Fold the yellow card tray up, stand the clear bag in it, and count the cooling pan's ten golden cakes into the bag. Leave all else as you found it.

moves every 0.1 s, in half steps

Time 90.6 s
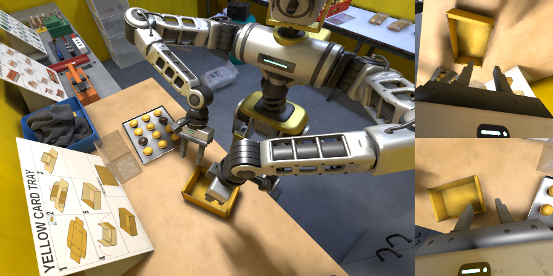C552 R477642338480590462412501548050e444564410 L500634307470595511456496410044e587564297

R416444494515518489500 L607486495497500490500e584472500
R414446496517518487500 L609488495497502488500
R410454496517518487500 L609490495497502488500
R406462494515518487500 L609488495497500488500
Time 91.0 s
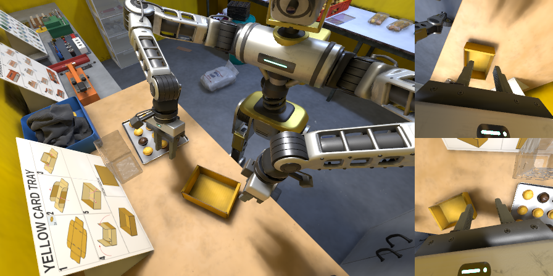C552 R458630337485596475420503560050e443561418 L523631306477597508455497411044e606560298

R404476495517520487500 L609488495497500488500
R402488495519522487500 L609488495497500488500e589502522
R400500493519522487500 L609488495497500488500
R400508495519522487500 L609486495497500488500
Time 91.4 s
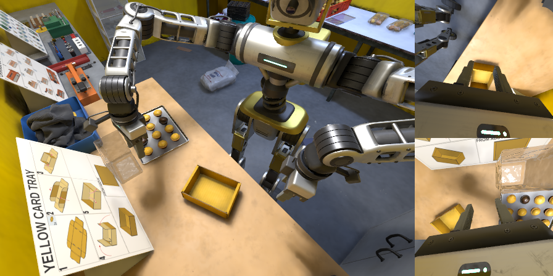C552 R436627336493599490431503572050e443564414 L547628304485599505455498411044e627561302

R408512496517520489500 L609486495497500488500e590546530
R422510495513516491500 L609488495497500488500
R454506497506510494500 L611488493497500486500
R484502499502504500500 L609486495497500486500
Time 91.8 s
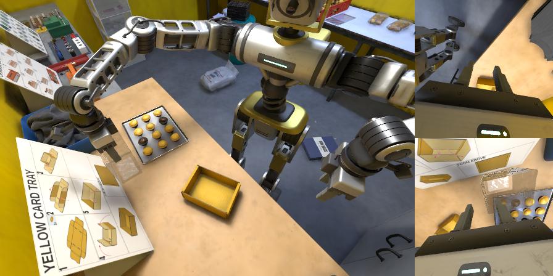C552 R420628336501600500440501580050e445569404 L571624303493600503455499411044e647572310

R498500500 L602486497497502488500
L590490496497502490500
L554494496499500492500
L518498497
